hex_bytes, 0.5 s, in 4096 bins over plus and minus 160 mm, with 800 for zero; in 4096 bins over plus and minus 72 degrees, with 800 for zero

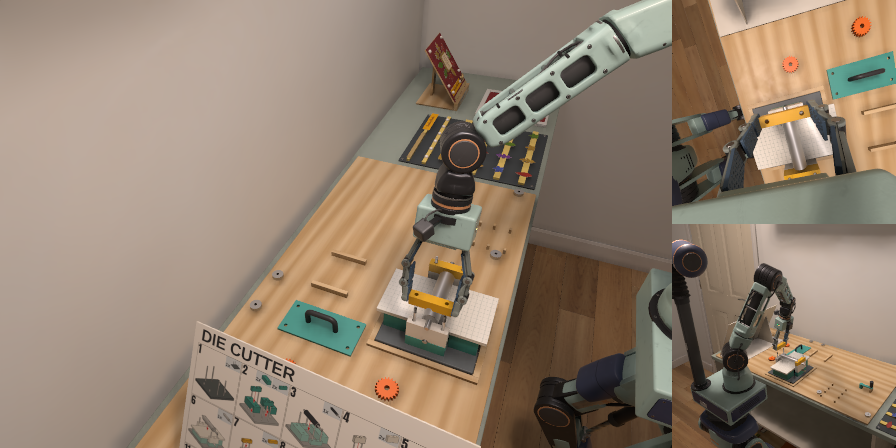R 146 662 557, -11 97 -23, -91 0 42, 79. Base. Camera 1657, -3 65 76, 100 4 0

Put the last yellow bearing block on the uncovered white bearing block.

7E87FE8538047F77F37F9800800800
